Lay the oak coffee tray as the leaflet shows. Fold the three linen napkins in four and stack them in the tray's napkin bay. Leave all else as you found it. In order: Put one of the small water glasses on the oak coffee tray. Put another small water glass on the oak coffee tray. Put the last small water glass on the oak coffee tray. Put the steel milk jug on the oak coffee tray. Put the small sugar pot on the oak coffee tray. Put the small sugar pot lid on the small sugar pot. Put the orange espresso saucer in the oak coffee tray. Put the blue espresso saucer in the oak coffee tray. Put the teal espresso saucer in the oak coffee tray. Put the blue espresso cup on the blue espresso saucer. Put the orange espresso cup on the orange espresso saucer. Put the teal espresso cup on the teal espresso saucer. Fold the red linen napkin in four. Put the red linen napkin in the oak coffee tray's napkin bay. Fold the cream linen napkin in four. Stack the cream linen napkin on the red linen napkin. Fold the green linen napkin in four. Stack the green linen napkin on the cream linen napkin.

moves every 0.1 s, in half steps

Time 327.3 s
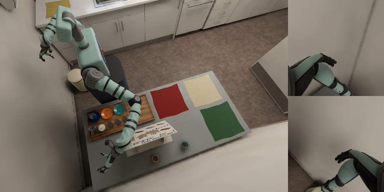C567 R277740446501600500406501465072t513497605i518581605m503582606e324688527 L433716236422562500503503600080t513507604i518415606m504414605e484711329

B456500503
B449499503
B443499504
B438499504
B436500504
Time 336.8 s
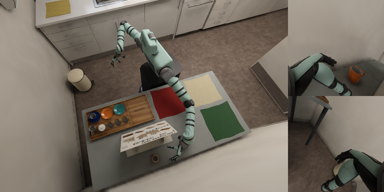C567 R415808482505600502412505452072t513497605i518581605m503582606e442751566 L544787245414549488489504599080t513507604i518415606m504414605e593775345

L462504487500500502500
L475502491
L488500498
hold
L502496502
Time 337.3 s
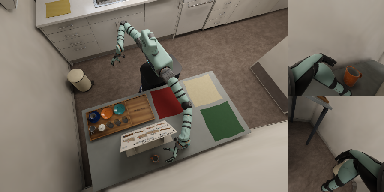C567 R415808482505600502412505452072t513497605i518581605m503582606e442750566 L537788243413549488489503599080t513507604i518415606m504414605e589776343

hold
L500498502
L494500499500500502500
L486504497
L477508494499500504500
L471512490499500504500
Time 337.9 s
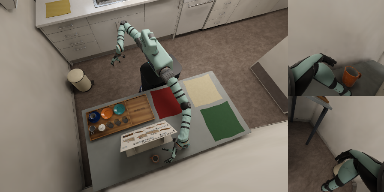C567 R415808482505600502412505452072t513497605i518581605m503582606e442751566 L534790242413547488489503599080t513507604i518415606m504414605e586777341

L465514489499500504500
L461516489499500506500
L461516489
L461514489500500502500
L465510491
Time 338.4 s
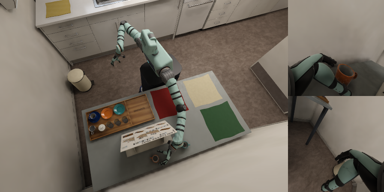C567 R415808482505600502412505452072t513497605i518581605m503582606e442750566 L523795238411544489489503599080t513507604i518415606m504414605e576781338

L471506494
L478502496
L486500497
L494498501
hold
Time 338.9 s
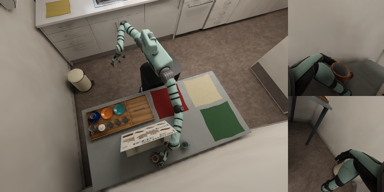C567 R415808482505600502412505452072t513497605i518581605m503582606e443750566 L518797236411544489489503599080t513507604i518415606m504414605e571781336

hold
hold
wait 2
L503494505
hold
hold
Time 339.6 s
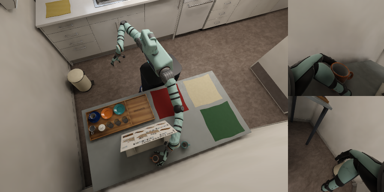C567 R415808482505600502412505452072t513497605i518581605m503582606e443750566 L518797236411544488489503599080t513507604i518415606m504414605e572781336

hold
Lt500497500i500501500m500502500
Lt500495500i500503500m500505500
Li500504500
Lt499496500i500504500m500505500
Lt499495500i500504500m500505500
Li500504500m500505500
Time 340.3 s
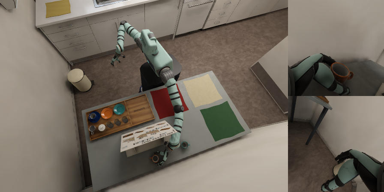C567 R415808482505600502412505452072t513497605i518581605m503582606e443750566 L518797236411544488489503599066t513500605i518421606m504422605e572781336

Lt500496500m500505500
Lt500496500i500503500m500505500
Lt500496500i500503500m500505500
Lt500496500i500503500m500505500
Lt500496500i500503500m500505500
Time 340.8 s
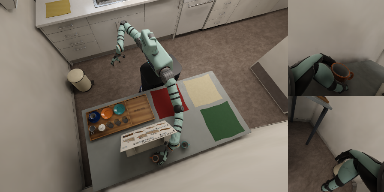C567 R415808482505600502412505452072t513497605i518581605m503582606e443750566 L518797236411544488489503599055t512494605i518425606m504429605e572781336

Lt500496500i500503500m500505500
Lt500496500i500503500m500505500
Lt500501500i500504500m499500500
Lm500499500
Li500504500
Lt500496500i500501500m500502500
Lt501489499i500505499m500505499
Lt501483498i500508499m500507498
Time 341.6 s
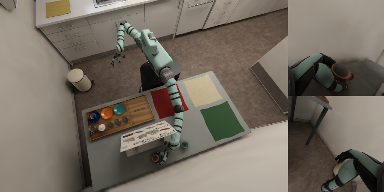C567 R415808482505600502412505452072t513497605i518581605m503582606e443750566 L518797236411544489489503599049t513492604i518430605m503431605e572781336

Lt501483498i500509499
Lt501482498i500511499m500508499
hold
hold
L509484506
L520474510
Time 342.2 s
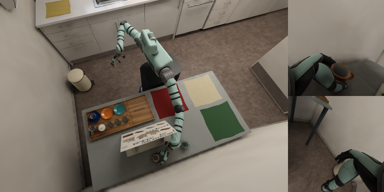C567 R415808481505600502412505452072t513497605i518581605m503582606e443750566 L519795237411544488489503599047t512491604i518431605m503432605e573781336

L538468515
L551464520
L563464524e553482520
L568464527
L570464530
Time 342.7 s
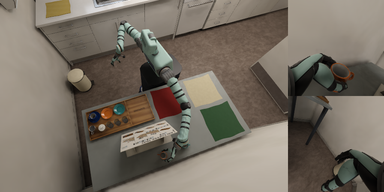C567 R415808482505600502412505452072t513497605i518581605m503582606e443750566 L535787242411544488489503599047t512491604i518431605m503432605e587777342

L572466530
L571466532
L571466534
L571468536
L570470538
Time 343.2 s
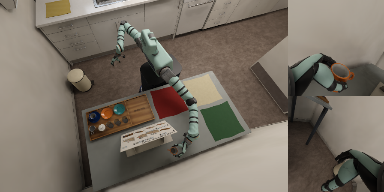C567 R415808482505600502412505452072t513497605i518581605m503582606e442751566 L555779251411544488489503599047t512491604i518431605m503432605e600774350

L569476542
L566482547
L563488553
L564494557
L564496557
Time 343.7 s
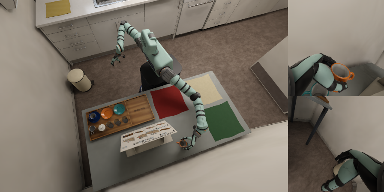C567 R415808482505600502412505452072t513497605i518581605m503582606e442751566 L573776265411544488488504599047t512491604i518431605m503432605e610775363

L563494557
L560496558
L557498562
L544498569500504500500
L529498575500506502500
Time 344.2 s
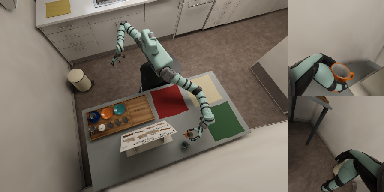C567 R415808482505600502412505452072t513497605i518581605m503582606e442751566 L587775281411544489490504599047t512491604i518431605m503432605e618777378

L522500579500506502500
L519502581500508500500
L515500572500508500500
L513500559500506502500
L510502545
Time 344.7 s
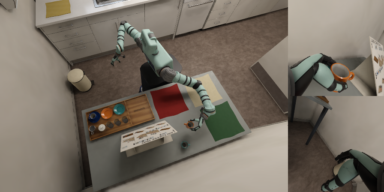C567 R415808482505600502412505452072t513497605i518581605m503582606e442751566 L591776300411544493494504600047t512491604i518431605m503432605e621779395

L509500530500504502500
L505498515
L503498507
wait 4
L502498500
hold
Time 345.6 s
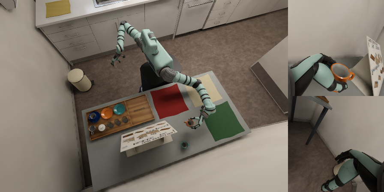C567 R415808482505600502412505452072t513497605i518581605m503582606e442751566 L591776303410544494496504600047t512491604i518431605m503432605e621780398

hold
hold
R502494502 L502494502e505488505
R502482502e500486500 L502484502e507478505
R502468502e502476500 L504472503e510470502
R502458502e504466501 L504462503e512462502
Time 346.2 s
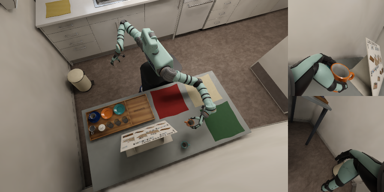C567 R415804482505600502412505452072t513497605i518581605m503582606e443748566 L591773303410543494496504600047t512491604i518431605m503432605e623776399

R504452503e506464501 L504452503500500502500e514454503
R502446502500500502500e506464501 L504446503e516448501
R502456502e506472501 L502456502e514458501
R500466500e504476501 L500466502e510466500
R498462500e504474499 L498462500e510464500
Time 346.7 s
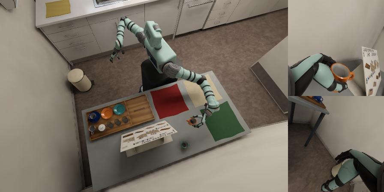C567 R416792482504600502412504453072t513497605i518581605m503582606e444738566 L592761303410543494496504600047t512491604i518431605m503432605e627764400

R500458500e506470501 L500456500e512458500
R502460502e506470499 L502458502e512458500
R502458502e506468499 L502458502e510458500
R502458500e506468499 L500458502e510458500
R500456500e504464499 L500454500e510456500
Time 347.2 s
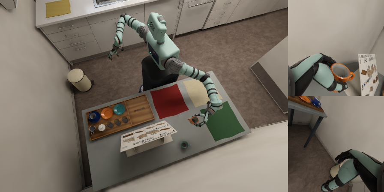C567 R416781482504600502412504453072t513497605i518581605m503582606e446729566 L592750303410543494496504600047t512491604i518431605m503432605e630753400

R500458500e504464499 L500454500e510456500
R498460502e504464499 L498458502500500498500e510456500
R498460502e504464499 L498458502e510458500
R500462500500500498500e504466499 L500460500e508460500
R500466500e504468499 L500462500e506460499
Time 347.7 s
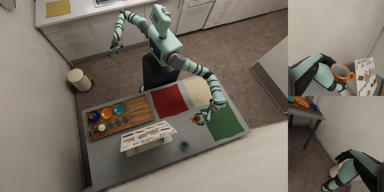C567 R416770482504600502412505453072t513497605i518581605m503582606e447719566 L592739303410543494496504600047t512491604i518431605m503432605e632741400

R500472502e504470499 L500470500e506464501
R500484500e502480498 L498482500e504478501
hold
R498498502
hold
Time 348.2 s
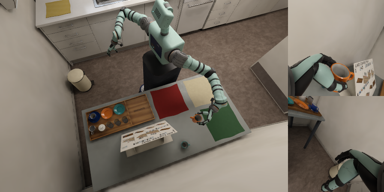C567 R416767482505600502412505453072t513497605i518581605m503582606e448715565 L592735303410543494495504600047t512491604i518431605m503432605e633736400

hold
hold
L486502510500502500500e493516503
L469510514e486532508
L453518522500502500500e486532512
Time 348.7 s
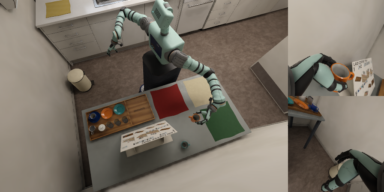C567 R416766482505600502412505453072t513497605i518581605m503582606e448715565 L588737304410543495496504600047t512491604i518431605m503432605e632739400

L438526527502504498500e489526516
L427532531502506498500e488526518
L422536536500506500500e486528520
L418536537500506500500e484528517
L418536535500506500500
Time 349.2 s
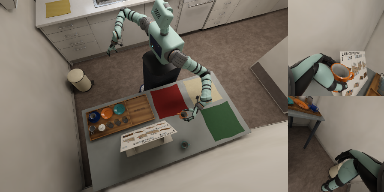C567 R415766482505600502412505453072t513497605i518581605m503582606e448715565 L568747313410544499500504600047t512491604i518431605m503432605e628747406

L420536536500506500500
L420536536502506500500
L418534535502506500500
L416534533500506500500
L413530528
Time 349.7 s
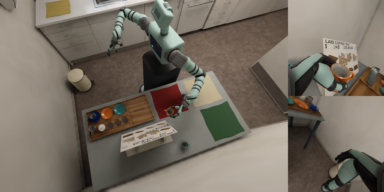C567 R415766482505600502412505453072t513497605i518581605m503582606e448715565 L545758323410544503506503600047t512491604i518431605m503432605e621756407

L412524522500504500500
L409518517502506500500
L408516515
L406516513500504498500
L406514513i498511499m501508498
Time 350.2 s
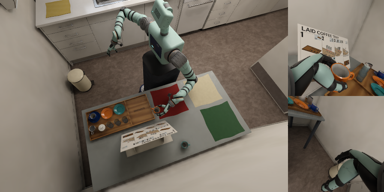C567 R415766482505600502412505453072t513497605i518581605m503582606e448715565 L519764328410544507509503600047t512491604i518431605m503432605e606769402

L406514515500504500500e414548490
L408514515500504500500
L408516515500504500500
L408516513500504500500e429524487
L408514515e444514475
